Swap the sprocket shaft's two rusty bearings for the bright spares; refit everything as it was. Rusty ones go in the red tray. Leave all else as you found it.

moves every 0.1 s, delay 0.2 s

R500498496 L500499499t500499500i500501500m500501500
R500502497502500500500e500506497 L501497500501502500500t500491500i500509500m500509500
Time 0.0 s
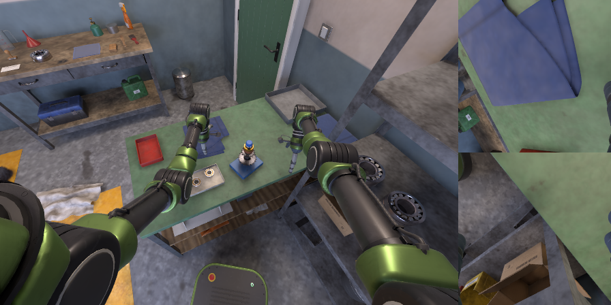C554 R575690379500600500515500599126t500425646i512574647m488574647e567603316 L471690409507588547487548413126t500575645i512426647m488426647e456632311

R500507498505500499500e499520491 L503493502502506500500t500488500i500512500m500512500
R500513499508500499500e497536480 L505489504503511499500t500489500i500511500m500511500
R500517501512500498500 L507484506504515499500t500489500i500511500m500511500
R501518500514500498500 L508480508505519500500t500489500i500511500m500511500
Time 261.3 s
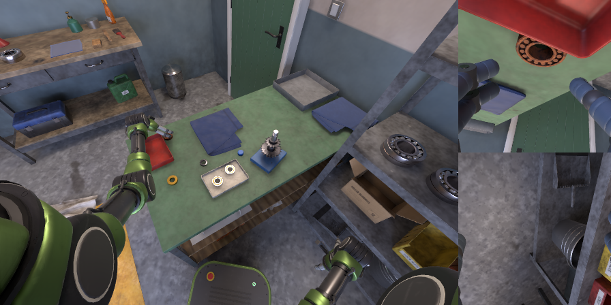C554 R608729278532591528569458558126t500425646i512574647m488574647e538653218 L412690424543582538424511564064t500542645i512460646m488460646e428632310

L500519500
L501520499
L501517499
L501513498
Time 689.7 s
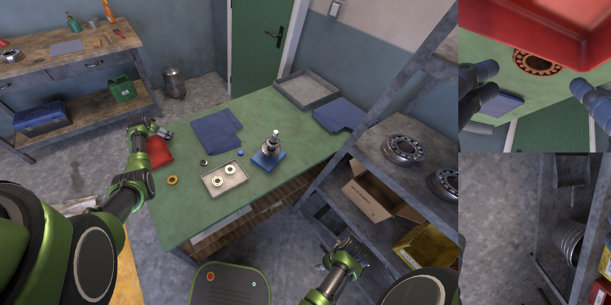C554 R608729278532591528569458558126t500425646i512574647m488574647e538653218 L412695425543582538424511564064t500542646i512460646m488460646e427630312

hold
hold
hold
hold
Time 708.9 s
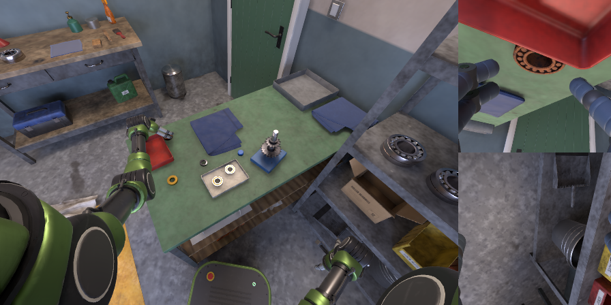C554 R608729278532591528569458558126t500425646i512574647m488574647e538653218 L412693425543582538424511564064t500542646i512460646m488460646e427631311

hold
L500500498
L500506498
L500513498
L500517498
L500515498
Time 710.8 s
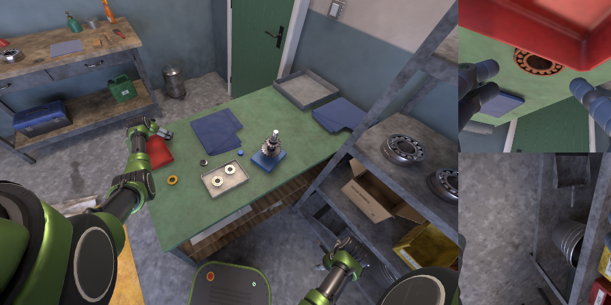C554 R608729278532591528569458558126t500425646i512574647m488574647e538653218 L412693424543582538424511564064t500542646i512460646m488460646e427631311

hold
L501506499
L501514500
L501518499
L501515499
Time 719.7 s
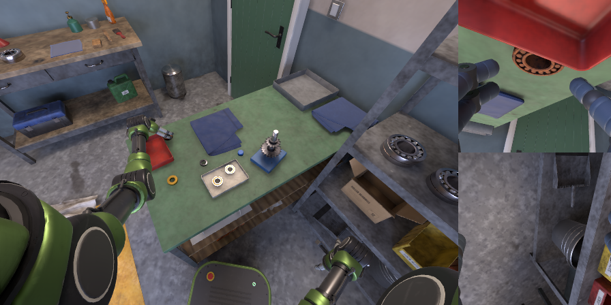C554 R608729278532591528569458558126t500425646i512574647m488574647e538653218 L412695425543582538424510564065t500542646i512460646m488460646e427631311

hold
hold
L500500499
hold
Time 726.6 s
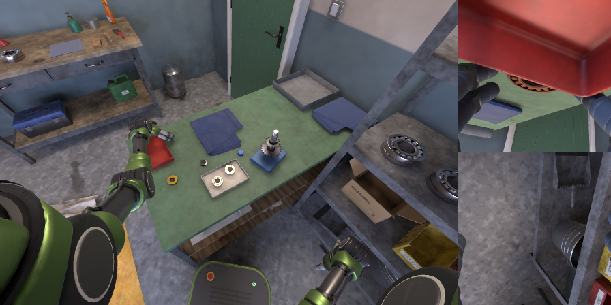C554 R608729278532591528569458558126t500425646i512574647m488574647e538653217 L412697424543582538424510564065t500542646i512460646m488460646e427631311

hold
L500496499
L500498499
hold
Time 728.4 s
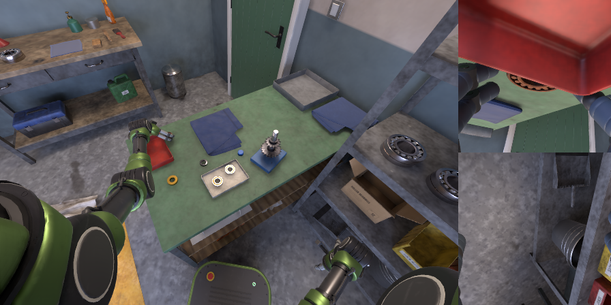C554 R608729278532591528569458558126t500425646i512574647m488574647e538653217 L412697425543582538424510564065t500542646i512460646m488460646e427631311

L500492499
L500496499
hold
hold
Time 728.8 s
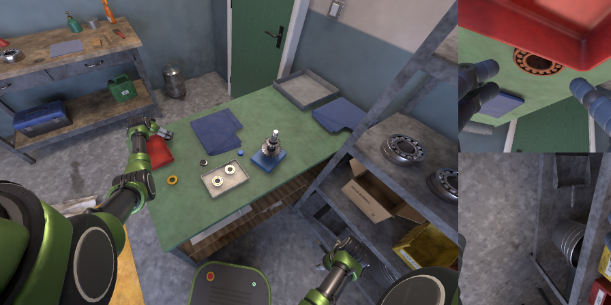C554 R608729278532591528569458558126t500425646i512574647m488574647e538653218 L412693424543582538424510564065t500542646i512460646m488460646e428631311

hold
L501506499500500499500
L501514499
L501518499
L500516499
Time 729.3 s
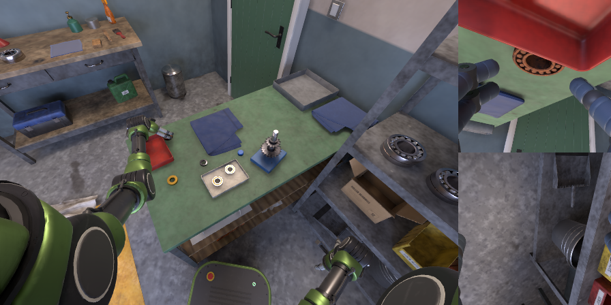C554 R608729278532591528569458558126t500425646i512574647m488574647e538653218 L412695425544582538424511564065t500542646i512460646m488460646e427631311

L500510499
hold
hold
hold
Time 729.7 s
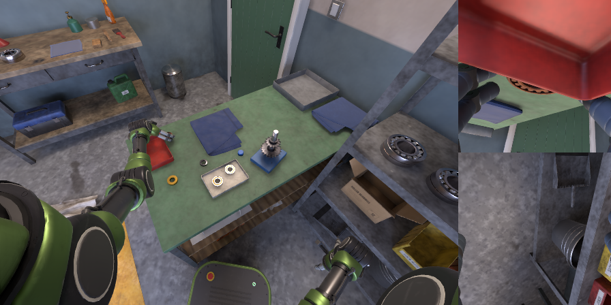C554 R608729278532591528569458558126t500425646i512574647m488574647e538653218 L412699425544582538424511564064t500542645i512460646m488460646e427629312

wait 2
L500493499
L500486499
L500481499
L501481498
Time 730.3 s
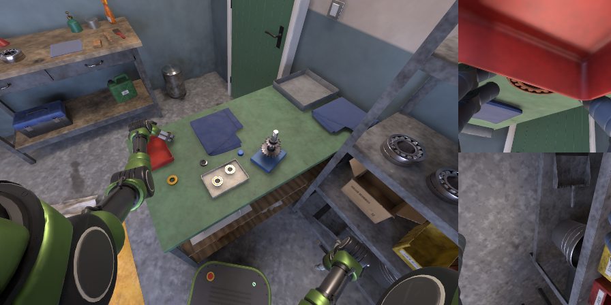C554 R608729278532591528569458558126t500425646i512574647m488574647e538653217 L412697425544582538424511564064t500542646i512460646m488460646e427630312

L501486498
hold
hold
hold
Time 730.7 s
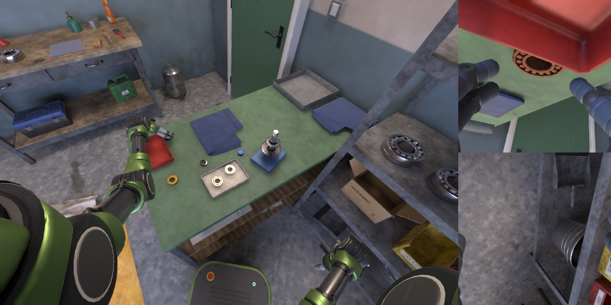C554 R608729278532591528569458558126t500425646i512574647m488574647e538653218 L412693425544582538424511564064t500542646i512460646m488460646e427631311

L501506500
L501514500
L502517500
L501515499
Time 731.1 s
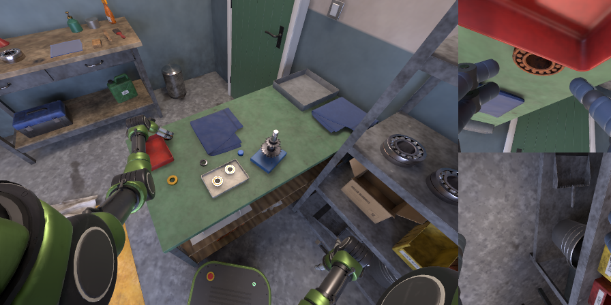C554 R608729278532591528569458558126t500425646i512574647m488574647e538653218 L412695425544582538424511564064t500542646i512460646m488460646e427631311

L501510498499500501500
hold
hold
L501500499500500500500
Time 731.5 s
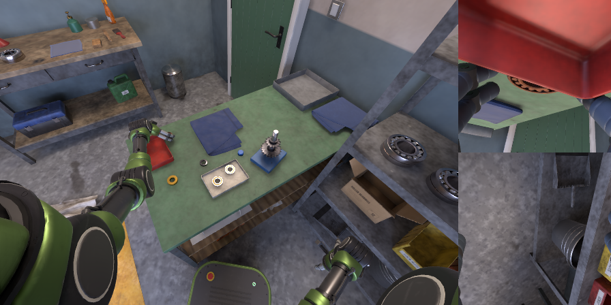C554 R608729278532591528569458558126t500425646i512574647m488574647e538653218 L413699425543582537424511564064t500542646i512460646m488460646e427629313

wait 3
L500493499
L500486499
L500481499
L500481499
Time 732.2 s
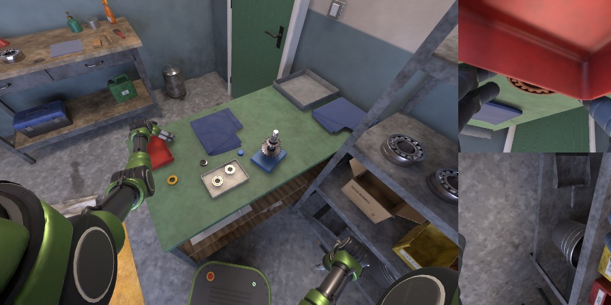C554 R608729278532591528569458558126t500425646i512574647m488574647e538653218 L413698425543582537424511564065t500542646i512460646m488460646e427630312

L501486498
hold
hold
hold
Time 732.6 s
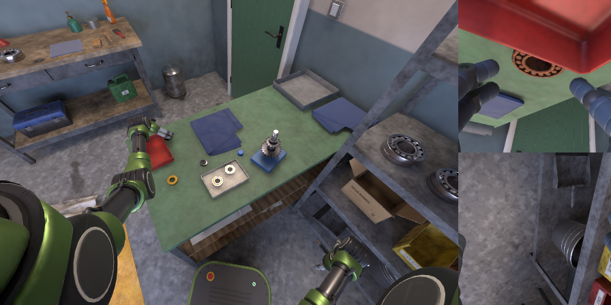C554 R608729278532591528569458558126t500425646i512574647m488574647e538653218 L413693425543582537424511564065t500542646i512460646m488460646e427631311

hold
L500506500
L500514500
L500517499
L500516499
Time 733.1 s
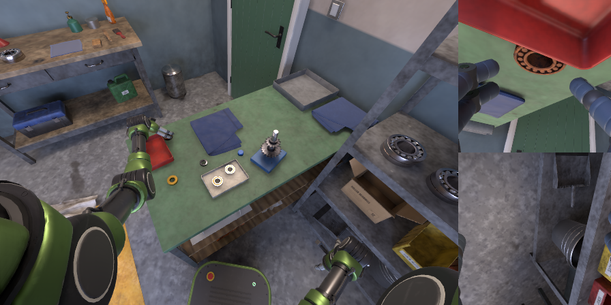C554 R608729278532591528569458558126t500425646i512574647m488574647e538653218 L413694425543582537424511564065t500542646i512460646m488460646e427630312

hold
L500504499
hold
hold
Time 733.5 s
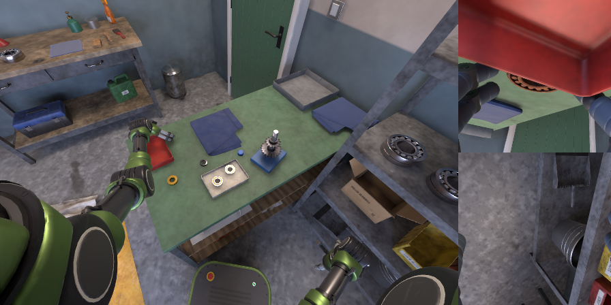C554 R608729278532591528569458558126t500425646i512574647m488574647e538653217 L413699425543582537424511564065t500542646i512460646m488460646e427629313

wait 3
L501500498
hold
Lt500499500
Lt500499500
L501500499
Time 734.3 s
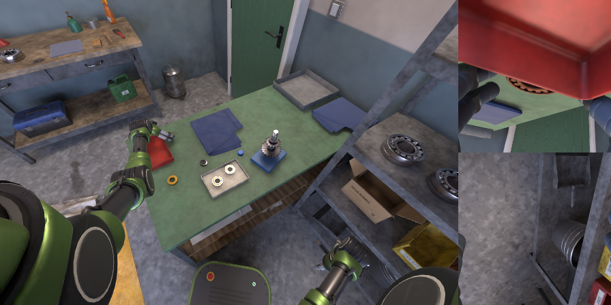C554 R608729278532591528569458558126t500425646i512574647m488574647e538653218 L412699425543582538424511564065t500542645i512460646m488460646e427629313

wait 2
L501494499
L501487499
L501481499
L500480499
L500486498
hold
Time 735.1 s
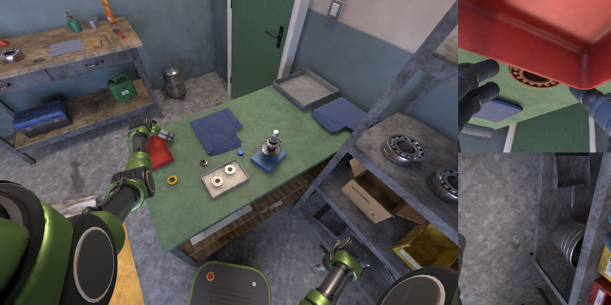C554 R608729278532591528569458558126t500425646i512574647m488574647e538653217 L413695425543582537424511564064t500541645i512460646m488460646e427630311

hold
hold
hold
hold
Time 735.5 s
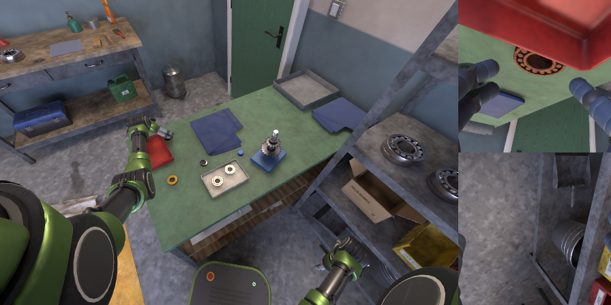C554 R608729278532591528569458558126t500425646i512574647m488574647e538653218 L413693425543582537424511564064t500541645i512460646m488460646e427631311

L501498499
L501498500
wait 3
L500506498
L499513498501500500500
L499517498
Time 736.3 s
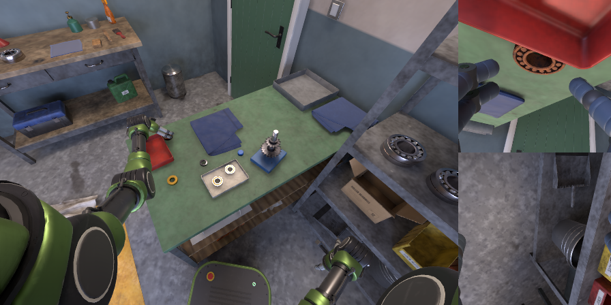C554 R608729278532591528569458558126t500425646i512574647m488574647e538653218 L413693425543582537424511564064t500541645i512460646m488460646e427630311

L500515498
L500510498
hold
hold
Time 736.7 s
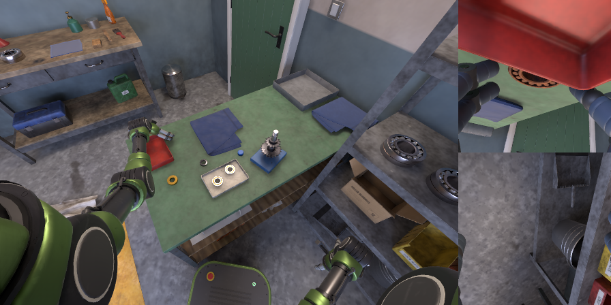C554 R608729278532591528569458558126t500425646i512574647m488574647e538653218 L412698425544582538424511564064t500541645i512460646m488460646e427630312

Lt500501500
hold
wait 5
L500493499
L500487499
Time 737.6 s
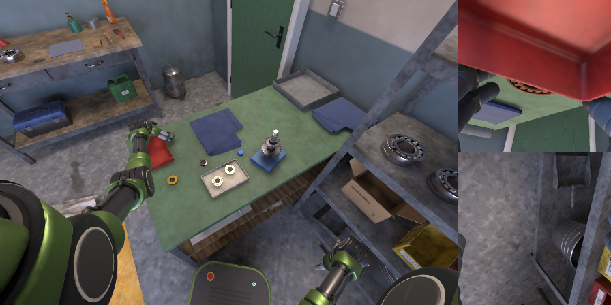C554 R608729278532591528569458558126t500425646i512574647m488574647e538653218 L412699425543582538424511564064t500541645i512460646m488460646e427630312

L500481499
L501482499
L501486499
L501492499
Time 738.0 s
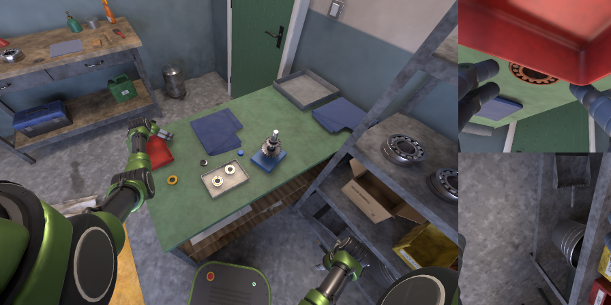C554 R608729278532591528569458558126t500425646i512574647m488574647e538653218 L412694425543582538424511564064t500542645i512460646m488460646e427631311

hold
hold
hold
L501506499
L501513499
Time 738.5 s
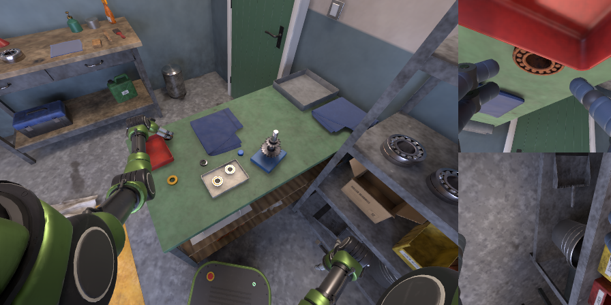C554 R608729278532591528569458558126t500425646i512574647m488574647e538653218 L412693425543582538424511564064t500542645i512460646m488460646e427631311

L501517499
L501515499
L501510499
hold
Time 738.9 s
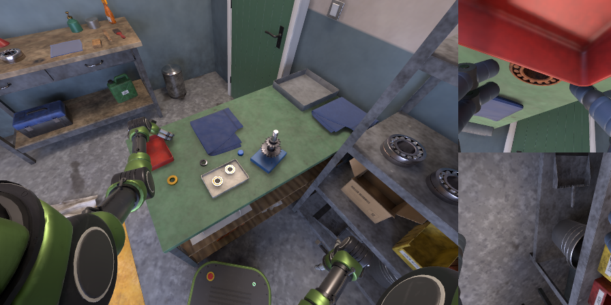C554 R608729278532591528569458558126t500425646i512574647m488574647e538653218 L412698425544582538424511564065t500542645i512460646m488460646e427630312

hold
hold
hold
L500493499
L500487499
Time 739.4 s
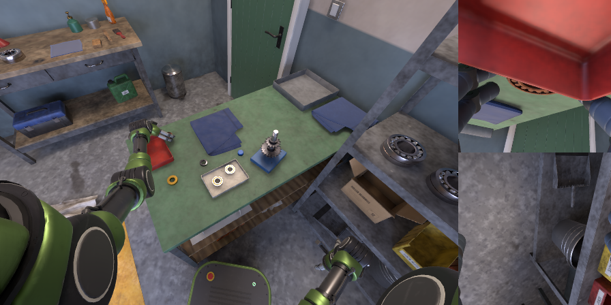C554 R608729278532591528569458558126t500425646i512574647m488574647e538653218 L412699425543582538424511564064t500542645i512460646m488460646e427629312

L500481499
L500481498
L501486498
hold
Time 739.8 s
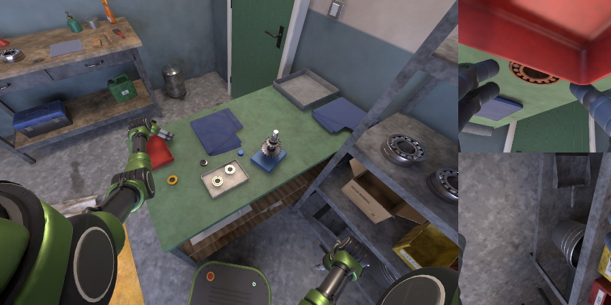C554 R608729278532591528569458558126t500425646i512574647m488574647e538653217 L412695425543582538424511564065t500542645i512460646m488460646e427631311

hold
hold
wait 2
L500506499
L499513498
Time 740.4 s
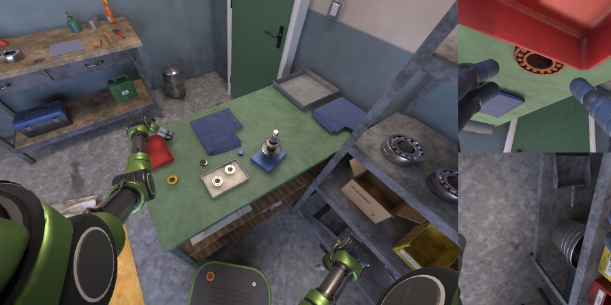C554 R608729278532591528569458558126t500425646i512574647m488574647e538653218 L413693425543582538424511564065t500542645i512460646m488460646e428631311

L499517498
L499515498
L500510499
hold
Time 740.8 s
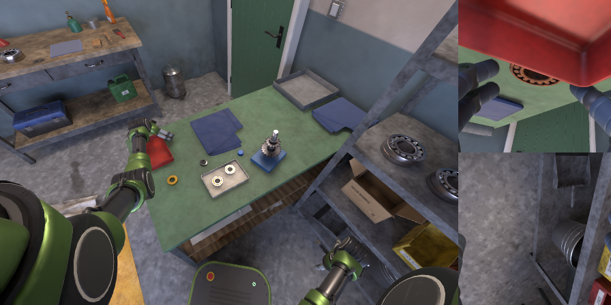C554 R608729278532591528569458558126t500425646i512574647m488574647e538653218 L412698424544582538424511564065t500542645i512460646m488460646e427630312

hold
hold
hold
L501493499
L501487499
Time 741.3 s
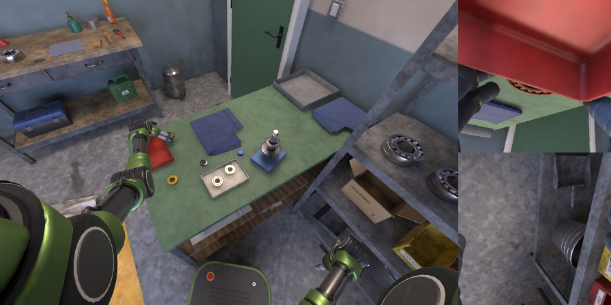C554 R608729278532591528569458558126t500425646i512574647m488574647e538653218 L412699425543582538424511564065t500542645i512460646m488460646e427630312

L500481499
L500482498
L500486498
hold
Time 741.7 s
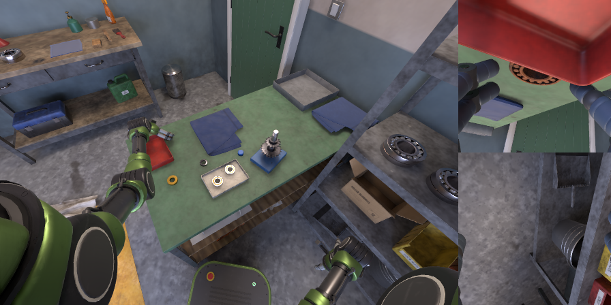C554 R608729278532591528569458558126t500425646i512574647m488574647e538653217 L412695424543582538424511564065t500542645i512460646m488460646e427631311

hold
hold
hold
hold
L501506499
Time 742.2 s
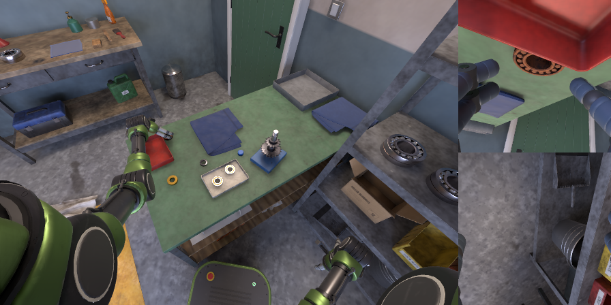C554 R608729278532591528569458558126t500425646i512574647m488574647e538653218 L412693424543582538424511564065t500542645i512460646m488460646e427631310

L501513500500499500500
L501517500
L501515500
L501510498
hold
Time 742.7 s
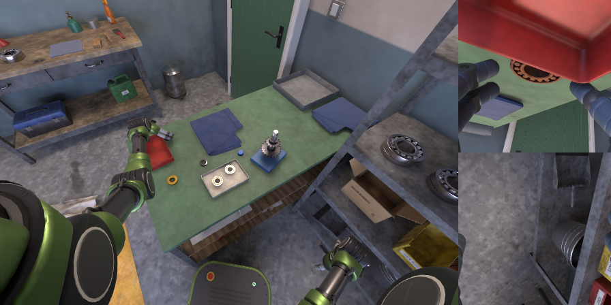C554 R608729278532591528569458558126t500425646i512574647m488574647e538653218 L412697425543582538424511564065t500542645i512460646m488460646e427630312

hold
hold
hold
L500493499t500499500
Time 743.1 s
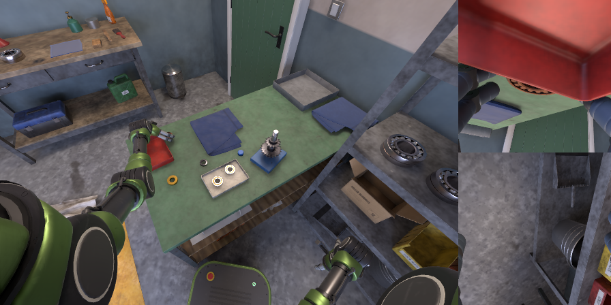C554 R608729278532591528569458558126t500425646i512574647m488574647e538653218 L412699425543582538423511563065t500542645i512460646m488460646e427630312

L500487499
L500481500
L501481499
L501486499
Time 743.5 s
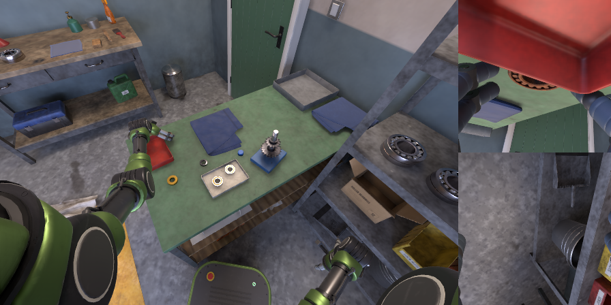C554 R608729278532591528569458558126t500425646i512574647m488574647e538653217 L412695424543582538423511563064t500541645i512460646m488460646e427631311

hold
hold
hold
hold
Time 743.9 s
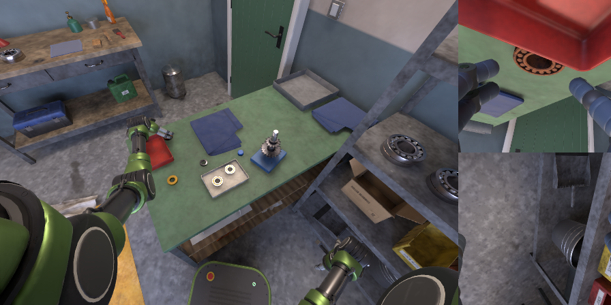C554 R608729278532591528569458558126t500425646i512574647m488574647e538653218 L412693425543582538423511563064t500541645i512460646m488460646e428631311

hold
L500506499
L500513499
L500517499
L500515499
hold
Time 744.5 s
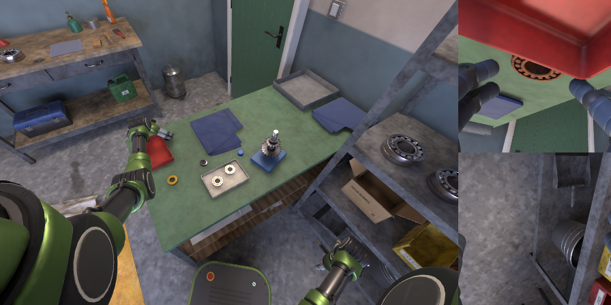C554 R608729278532591528569458558126t500425646i512574647m488574647e538653218 L412696425543582538424511564064t500541645i512460646m488460646e427630312

L501504498
hold
hold
hold
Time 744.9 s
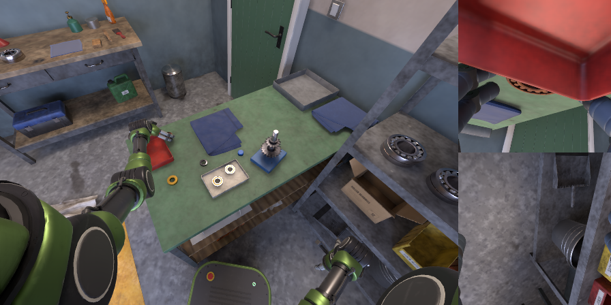C554 R608729278532591528569458558126t500425646i512574647m488574647e538653218 L412699425543582538423511563064t500541645i512460646m488460646e427630312

L500493499
L500487499500501500500t500501500
L500482499
L501482499
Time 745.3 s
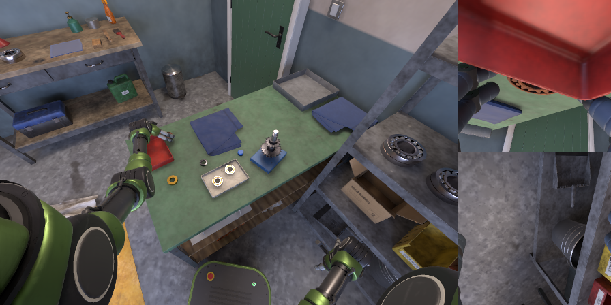C554 R608729278532591528569458558126t500425646i512574647m488574647e538653217 L412697425543582538424511564064t500541645i512460646m488460646e427630312

L501486499
hold
hold
hold
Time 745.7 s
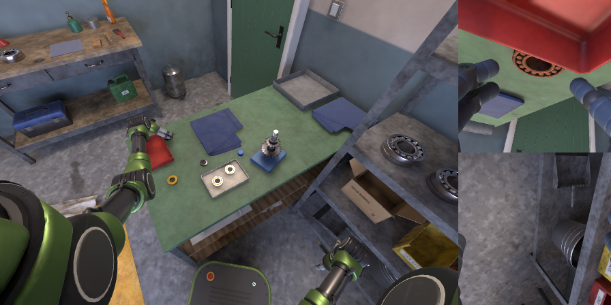C554 R608729278532591528569458558126t500425646i512574647m488574647e538653218 L412693425543582538424511564065t500542645i512460646m488460646e427631311

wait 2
L500506499
L500513499
L500517499
L500515498
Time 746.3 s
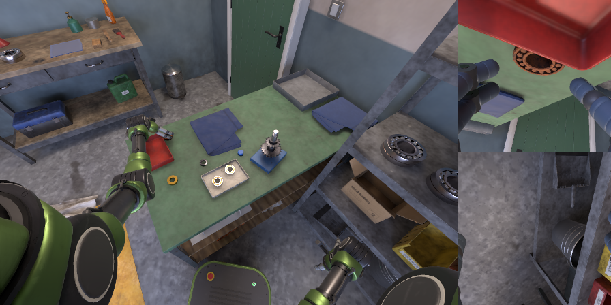C554 R608729278532591528569458558126t500425646i512574647m488574647e538653218 L412694425543582538424511564065t500542645i512460646m488460646e427631311

L500510498
hold
hold
Lt500499500
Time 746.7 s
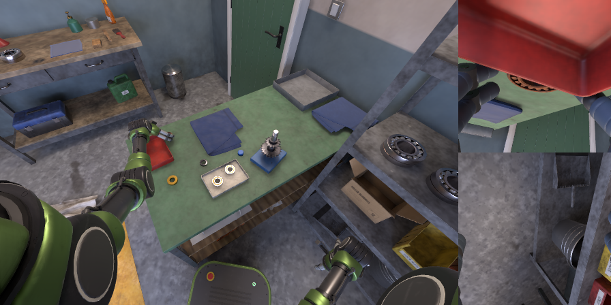C554 R608729278532591528569458558126t500425646i512574647m488574647e538653218 L412699424544582538424511564065t500542645i512460646m488460646e427630312

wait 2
L501493499
L501487499
L501481499
L501482498
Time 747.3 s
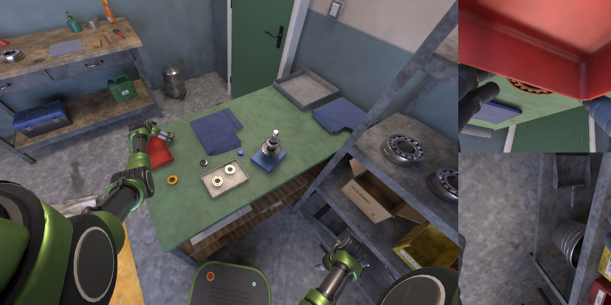C554 R608729278532591528569458558126t500425646i512574647m488574647e538653217 L412697425543582538424511564064t500541645i512460646m488460646e427630312

L501487498
L501492499
hold
hold
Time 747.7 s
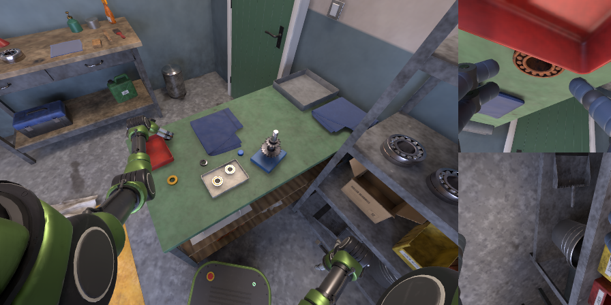C554 R608729278532591528569458558126t500425646i512574647m488574647e538653218 L412693424543582538424511564064t500541645i512460646m488460646e427631311

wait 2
L500499499
L500503499
L500510499
L500515499
L500516499
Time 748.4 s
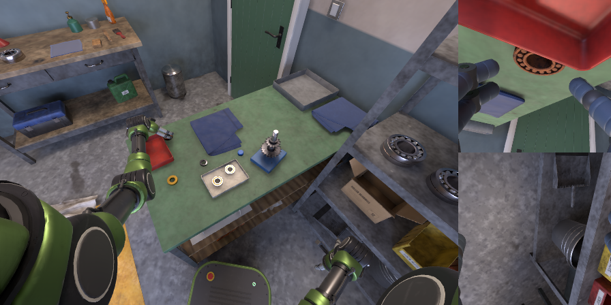C554 R608729278532591528569458558126t500425646i512574647m488574647e538653218 L412693425543582538424511564064t500541645i512460646m488460646e427631311

L500512499
L500507498
hold
L500499499500499501500
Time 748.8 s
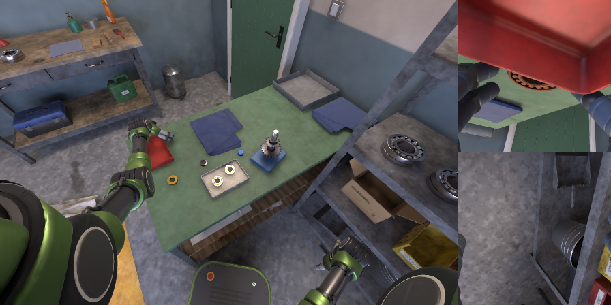C554 R608729278532591528569458558126t500425646i512574647m488574647e538653217 L412699425544582538424511564064t500541645i512460646m488460646e427629312

Lt500501500
L501499499
L501499499500500500500
L501498499
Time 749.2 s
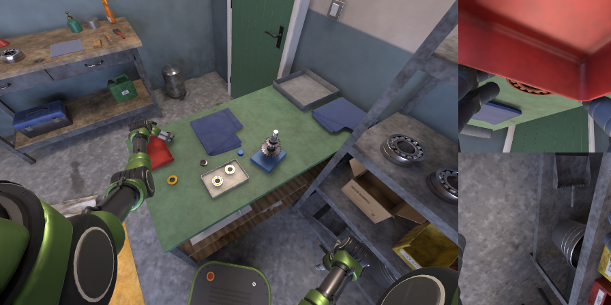C554 R608729278532591528569458558126t500425646i512574647m488574647e538653218 L412699425543582538423510564064t500541645i512460646m488460646e427630312

L501493499
L500486499
L500482499
L500482498
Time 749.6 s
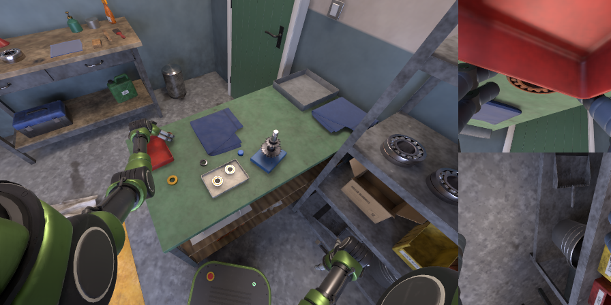C554 R608729278532591528569458558126t500425646i512574647m488574647e538653218 L412697425543582538424510564065t500542645i512460646m488460646e427630312

L501487498
hold
hold
hold
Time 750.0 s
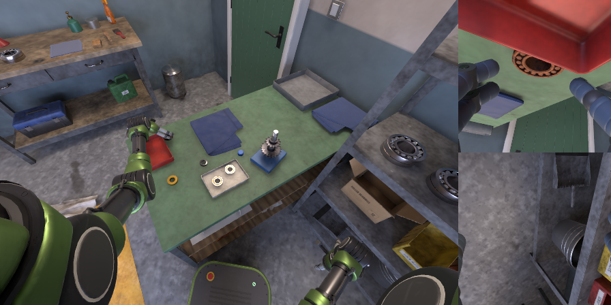C554 R608729278532591528569458558126t500425646i512574647m488574647e538653218 L412693424543582538424511564065t500542645i512460646m488460646e428631311

hold
hold
hold
L500498500
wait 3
L501506499
